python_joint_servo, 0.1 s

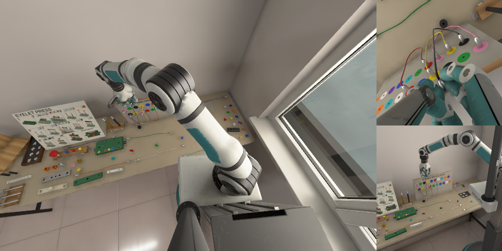R joints -48 45 69 -4 61 39, 531 500 300, 11 2 -99, 98 18 11, 24, tips 0 28 100, 15 -5 147, 11 12 146, -10 12 147, -15 -5 146. Torso joints 789. Base. Camera 8 185 917, 48 -4 -88, -8 -100 0
arm.servo_j([-0.838, 0.779, 1.207, -0.075, 1.070, 0.688])
arm.gripper.move(0.024)
arm.move_thumb(0.000, 0.028, 0.100)
arm.move_index(0.015, -0.005, 0.147)
arm.move_middle(0.011, 0.012, 0.146)
arm.move_ring(-0.010, 0.012, 0.147)
arm.move_little(-0.015, -0.005, 0.146)
torso.move(0.789)
base.move(0.000, 0.000, 0.000)

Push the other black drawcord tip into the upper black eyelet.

arm.servo_j([-0.838, 0.779, 1.208, -0.075, 1.069, 0.686])
arm.gripper.move(0.009)
arm.move_thumb(0.000, 0.028, 0.101)
arm.move_middle(-0.001, 0.011, 0.142)
arm.move_ring(0.001, 0.011, 0.142)
